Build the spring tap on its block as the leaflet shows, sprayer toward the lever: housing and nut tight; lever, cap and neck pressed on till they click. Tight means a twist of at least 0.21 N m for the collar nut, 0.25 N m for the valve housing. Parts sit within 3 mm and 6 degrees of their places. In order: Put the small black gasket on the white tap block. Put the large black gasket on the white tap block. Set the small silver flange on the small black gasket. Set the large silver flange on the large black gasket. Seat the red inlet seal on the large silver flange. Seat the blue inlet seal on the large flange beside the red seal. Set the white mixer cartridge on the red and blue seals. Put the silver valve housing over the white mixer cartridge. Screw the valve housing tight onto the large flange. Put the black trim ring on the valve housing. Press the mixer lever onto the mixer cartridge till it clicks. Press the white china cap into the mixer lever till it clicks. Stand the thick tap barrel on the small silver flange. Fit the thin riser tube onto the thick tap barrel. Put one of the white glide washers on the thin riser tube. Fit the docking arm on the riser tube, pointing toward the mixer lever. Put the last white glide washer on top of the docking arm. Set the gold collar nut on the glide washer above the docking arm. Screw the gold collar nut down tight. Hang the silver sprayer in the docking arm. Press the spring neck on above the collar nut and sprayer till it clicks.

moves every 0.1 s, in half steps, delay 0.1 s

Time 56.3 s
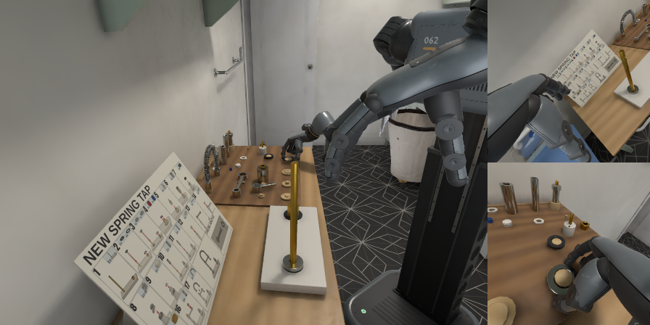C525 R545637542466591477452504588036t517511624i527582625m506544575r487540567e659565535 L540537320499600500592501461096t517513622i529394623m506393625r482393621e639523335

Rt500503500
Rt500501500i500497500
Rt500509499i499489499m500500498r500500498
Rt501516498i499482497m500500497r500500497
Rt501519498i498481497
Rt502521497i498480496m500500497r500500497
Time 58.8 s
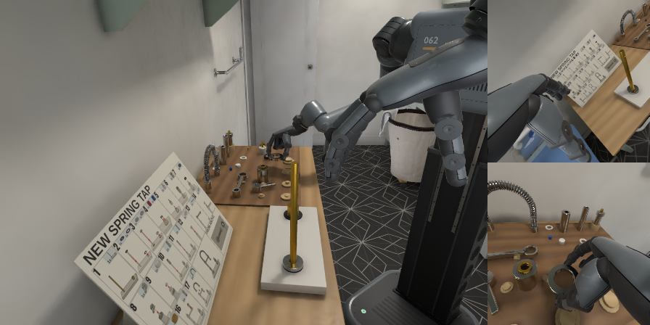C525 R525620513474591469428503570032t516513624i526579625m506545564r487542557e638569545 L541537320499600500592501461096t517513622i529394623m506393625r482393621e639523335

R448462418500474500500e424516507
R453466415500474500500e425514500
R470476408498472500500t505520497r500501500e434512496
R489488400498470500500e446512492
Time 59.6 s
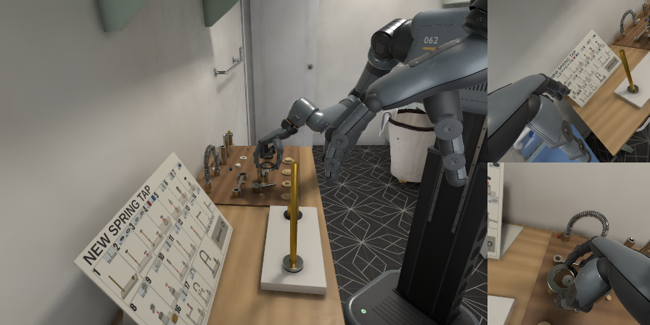C525 R518613472489592461406503534033t517513624i526579625m506545564r486543557e614575542 L540537320499600500592501461096t517513622i529394623m506393625r482393621e639523335

R535522408500472500500e480514479
R535522406500472498500e475514476
R533520408500472498500e475514474
R534520412498474500500e476516472
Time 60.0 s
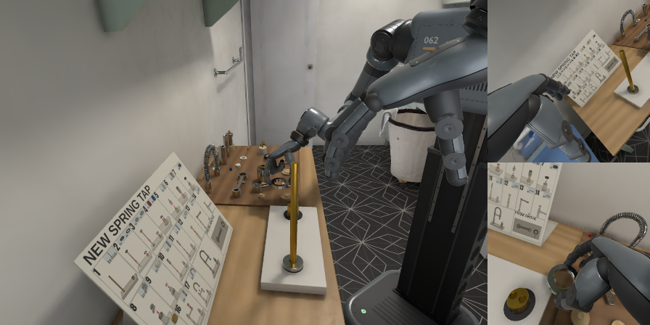C525 R526618450498592460401503513033t517513624i526579625m506545564r486543557e609579536 L540537320499600500592501461096t517513622i529394623m506393625r482393621e639523335

R526522434498480500500
R517522460500486500500
R507512482
hold
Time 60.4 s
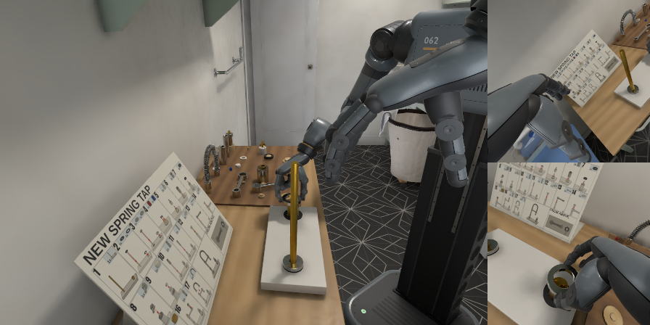C525 R531622437503592460400503499033t517513624i526579625m506545564r486543557e606581532 L540537320499600500592501461096t517513622i529394623m506393625r482393621e639523335

R500500500
hold
hold
R502506502
R505514503
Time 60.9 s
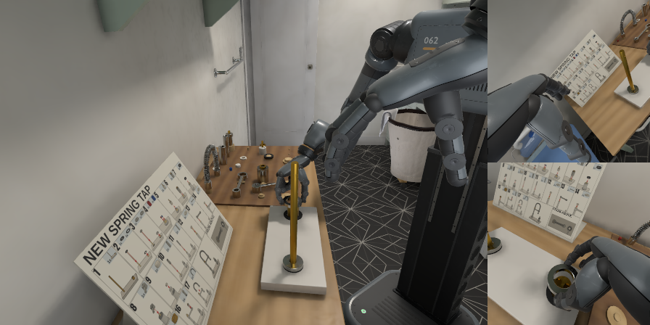C525 R531623437503591460400503499033t517513624i526579625m506545564r486543557e607581532 L540537320499600500592501461096t517513622i529394623m506393625r482393621e639523335

R505518503
R502520502
R500528500
R500534500
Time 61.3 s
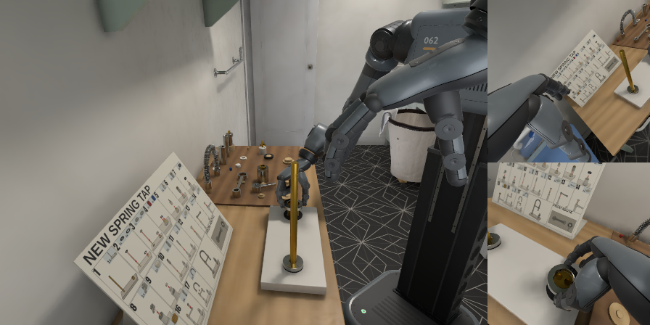C525 R532627438503591460400503499033t517513624i526579625m506545564r486543557e608581532 L541537320499600500592501461096t517513622i529394623m506393625r482393621e639523335

R500530502
R500522502t502515498i499484498
R500510500t501505500i500495500
Rt500499500i500501500
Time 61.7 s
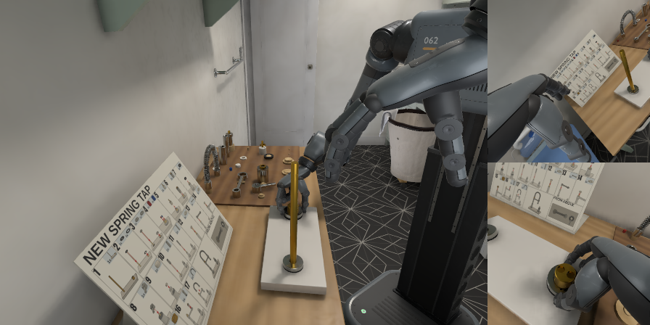C525 R532633438503591459400503499033t517513624i526579625m506545564r486543557e609582531 L540537320499600500592501461096t517513622i529394623m506393625r482393621e639523335

Ri500501500
Rt500498500i500501500
Rt500497500i500502500
R500504500500500500500t500494500i501505500m500500502r500499501
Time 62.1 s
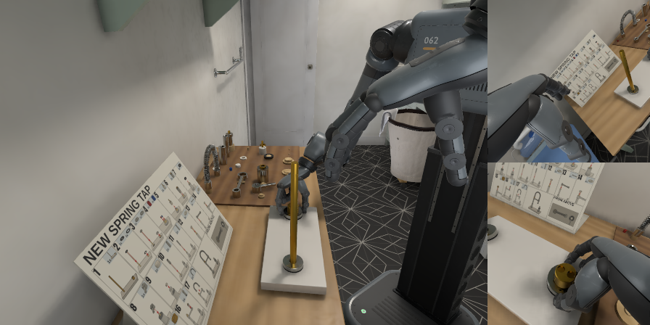C525 R532633438503591459400503499036t517511624i527581625m506545564r486543557e609582531 L541537320499600500592501461096t517513622i529394623m506393625r482393621e639523335

Rt500489500i501509500m500499505r500499505
Rt500488500i501507500m500500506
Rt499489499m500500506r500499505
R502502502t498493499m500500506r500499505
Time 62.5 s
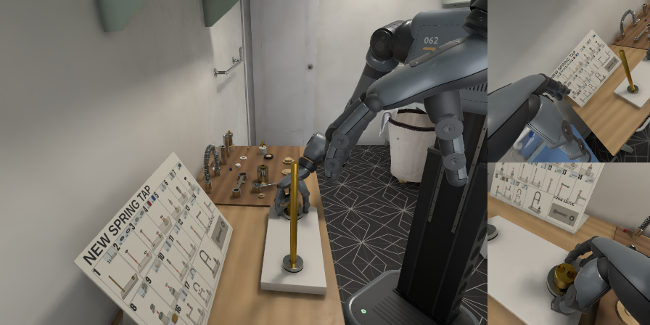C525 R532633437503591459400503499049t518502624i527590625m506544569r487542561e609582531 L540537320499600500592501461096t517513622i529394623m506393625r482393621e639523335

Rr500499505
Rt498498500m500500503
Rt499500500
Rt499502500m500500501
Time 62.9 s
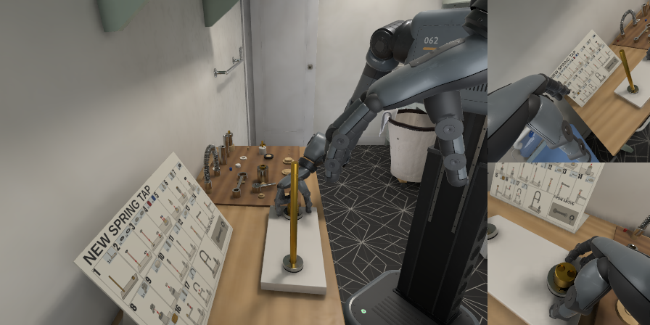C525 R532633438503591459400503499053t517498623i527590625m506544575r487541566e609582531 L541537320499600500592501461096t517513622i529394623m506393625r482393621e639523335

Rt499503500
Rt499504500
hold
Rt499505501
R498498502 L500502502
R498482513t500505501 L503516516500498502500
R497466527502500502500i500498500e495484527 L506534531503498504500
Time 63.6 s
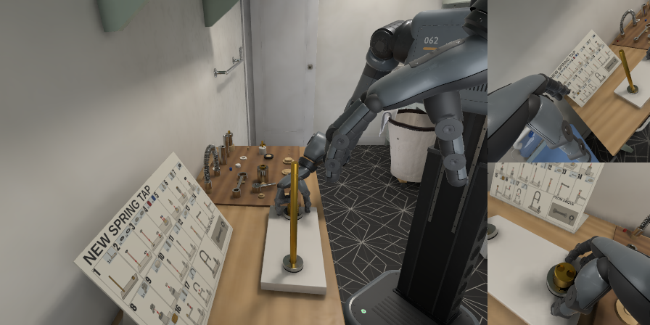C525 R532632439503591460400503499048t516503624i527590625m506544575r487541566e609581532 L541538322498600500592502461096t517513622i529394623m506393625r482393621e641524334

R492452542513498504500t501507500i499492500e484476536 L512552551503496507500
R484450554526496507500t501510500i499489500e476472535 L516566564504494509500
R470460555532496508500i499489500e464476525 L518576570504494509500
R454472546532494510500t500509500i499488500e452482513 L516576572506494509500
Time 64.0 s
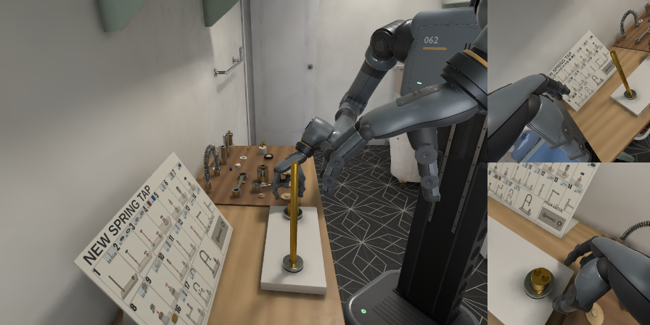C525 R528622451499597475400499497034t517511624i527580625m506544575r487541566e604576539 L544552334492600502593508465096t517513622i529394623m506393625r482393621e652536333

R435486535534494510500t500508500i499488500e441486499 L514580575505494507500
R420498530534494510500t500507500i499488500 L514578573503494507500
R409504526535494512500t500508500i500494500 L516578572504494509500
R406510522535496512500t500510500i500496500 L516578574504492509500
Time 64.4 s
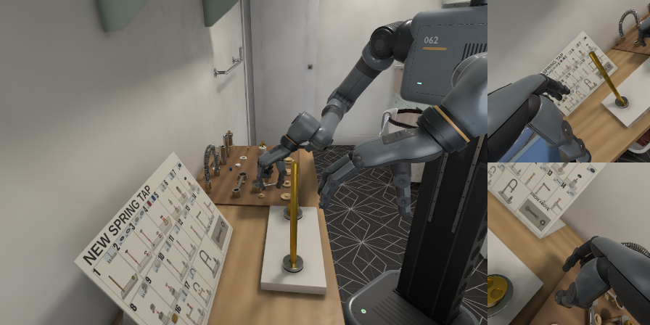C525 R511621459492600501401492491019t517520624i525566625m506544575r487541566e590573536 L547570351486599504594515471096t517513622i529394623m506393625r482393621e662548335

R406510520533496512500t500502499i500495499 L516578574504492509500
R406510522533496514500t500508498i499489497m500500498r500500498 L516578574504494509500
R406510522533498514500t500503500i500499500m500500501r500499500 L516576572504494509500
R406512522533498514500t500507499i500496499m500500499r500500499 L515572568502494508500
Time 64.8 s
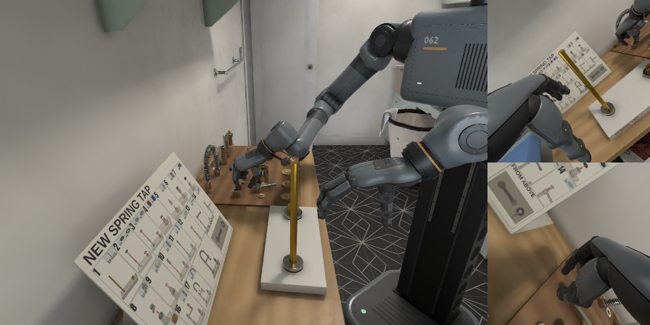C525 R490624464482595526402486485008t517528623i525559623m506544574r487540565e577572528 L550587367479598506595522477096t517513622i529394623m506393625r482393621e669560342

R406514522532498516500t500499501i501506502m500500501r500500501 L513558557501496506500
R408514520532498516500t500499500e452486450 L508540539501498506500
R410514519529498515500r500500501e453484444 L504520520
R414514519527498515500i500502500 L501508506
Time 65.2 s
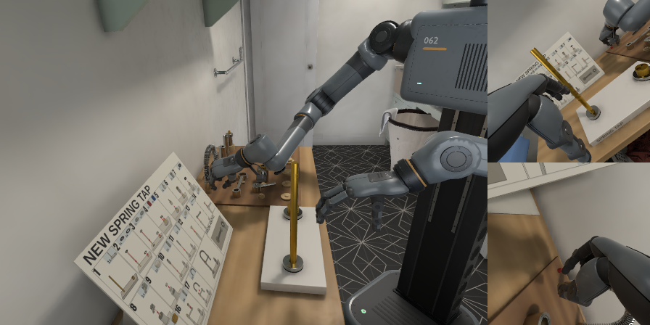C525 R468626470472583548404479480010t517528623i525564625m506544575r487540566e566569516 L551596376475597505594526479096t517513622i529394623m506393625r482393621e673568349

R430514516523498512500
R451510511516498509500
R476506505507498507500 L502498500
R494502501
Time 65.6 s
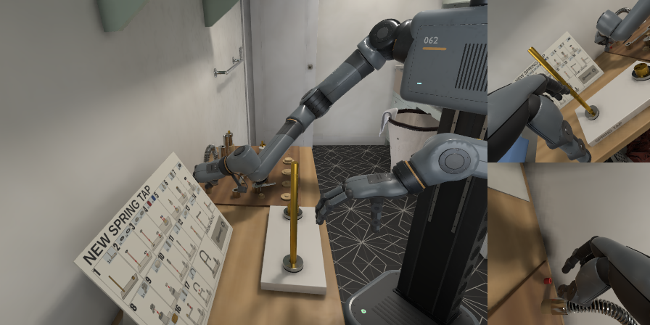C525 R456627473466574558406475476011t517528623i525565625m506544575r487540567e561567506 L551597376475597506594526479096t517513622i529394623m506393625r482393621e673568349

hold
R502500500500500500500
hold
R500504500
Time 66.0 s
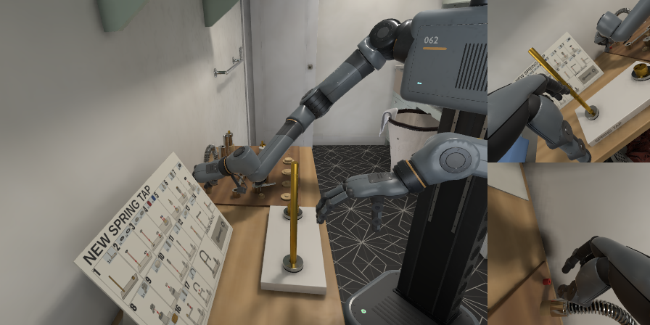C525 R456627473466574558406475476011t517528623i525565625m506544575r487540567e561567506 L552597376475597506594526479096t517513622i529394623m506393625r482393621e673568349

R495520507
R489536514
R485540515
R486534513
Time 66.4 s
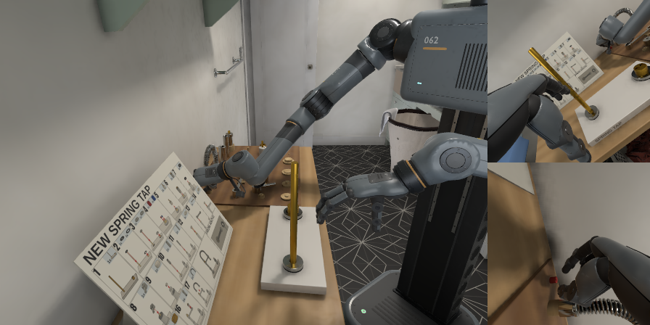C525 R454634475466574558406475476011t517528623i525565625m506544575r487540567e561567501 L552597376475597505594526479096t517513622i529394623m506393625r482393621e673568349

R494520509
hold
hold
Rt500502500i500497500
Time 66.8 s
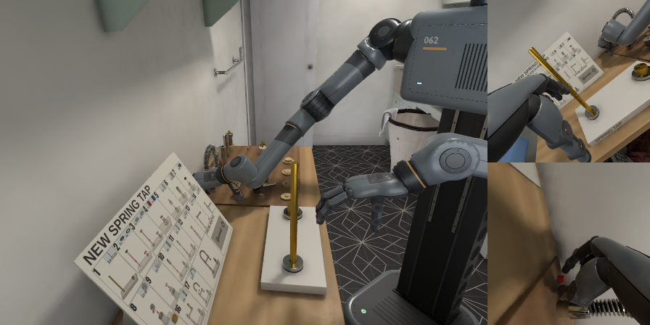C525 R453636476466574558406475476011t517528623i525565625m506544575r487540567e561567499 L552597376475597506594526479096t517513622i529394623m506393625r482393621e673568349

Rt500504500i500495500
Ri500495500
Rt500504500i500494500
Rt500503500i500494500
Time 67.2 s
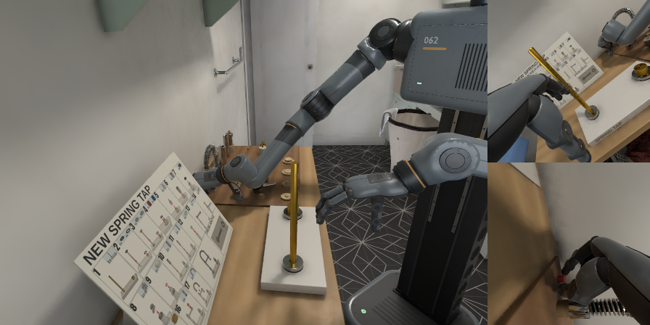C525 R453636476465574558406475476004t517532623i525560625m506544575r487540567e561567499 L552597376475597506594526479096t517513622i529394623m506393625r482393621e673568349

Rt500503500i500494500
Rt500501500
Rt501503499i500496498
Rt501506498i500493497m500500497r500500497
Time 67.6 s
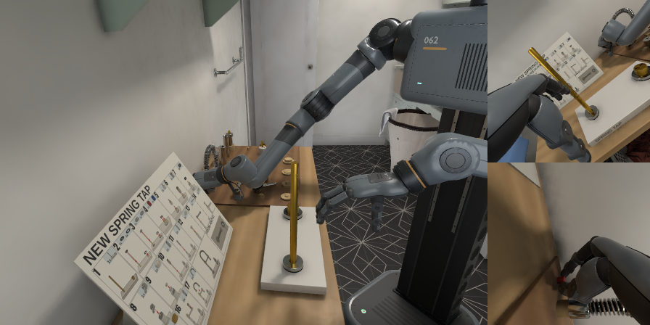C525 R453636476465574558406475476002t517532624i524556626m506544575r487540567e561567499 L552597376475597506594526479096t517513622i529394623m506393625r482393621e673568349

Ri500494497
Rt501508498i500493498m500500497r500500497
Rm500500497r500500497
Rm500500497r500500497
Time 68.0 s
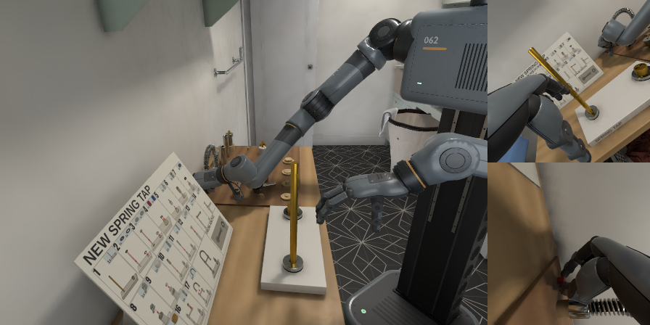C525 R453636476465574558406475476000t516533623i524556625m506544571r487540563e561567499 L552597376475597506594526479096t517513622i529394623m506393625r482393621e673568349

Rm500500497
Rm500500497r500500497
R500496500
R500482500m500500497r500501498
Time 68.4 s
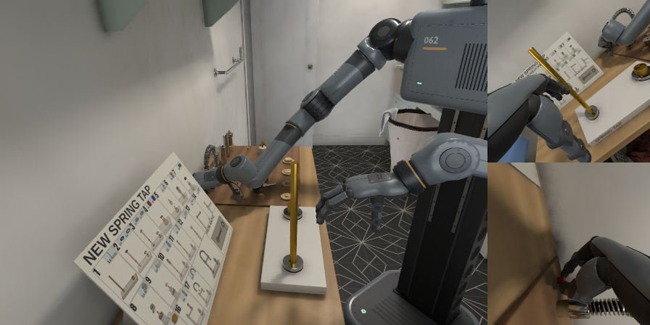C525 R453636476465574558406475476000t516534623i524556625m506544567r487540560e561567499 L552597376475597506594526479096t517513622i529394623m506393625r482393621e673568349

R502466500
R506454497
R513452495500498500500
R539460482500494500500
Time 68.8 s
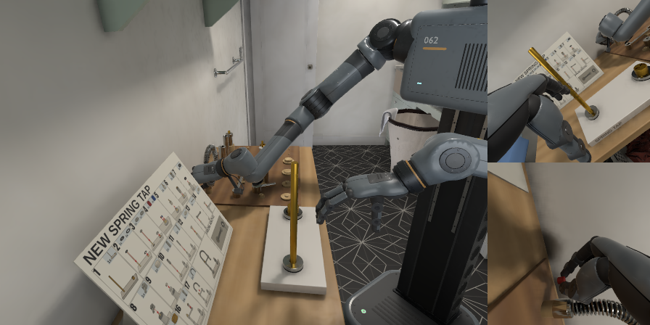C525 R455627475465574558406475475000t516534623i524556625m506544565r487541559e561566507 L552597376475597506594526479096t517513622i529394623m506393625r482393621e673568349

R567470467500492500500e521506555
R582474460500490500500e524506552
R587474457502488500500
R587474457502490500500
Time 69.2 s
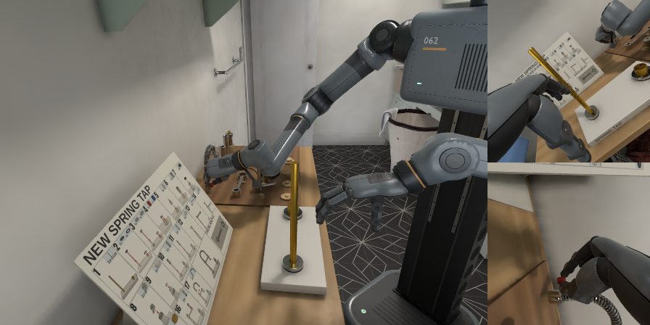C525 R471621467460574555409475468000t516534623i524556625m506544565r487541559e567568519 L552597376475597506594526479096t517513622i529394623m506393625r482393621e673568349

R587476457500490500500
R587480457500488500500
R589486454500488500500e521508516
R589494452500488500500e518510507
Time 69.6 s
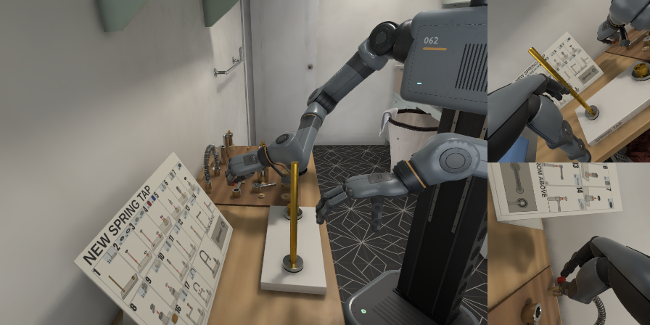C525 R491616457455574550412474460000t516534623i524556625m506544565r487541559e572570524 L552597376475597506594526479096t517513622i529394623m506393625r482393621e673568349

R586498451502488500500
R586504451502488498500
R588508448500488498500
R586512449500488500500
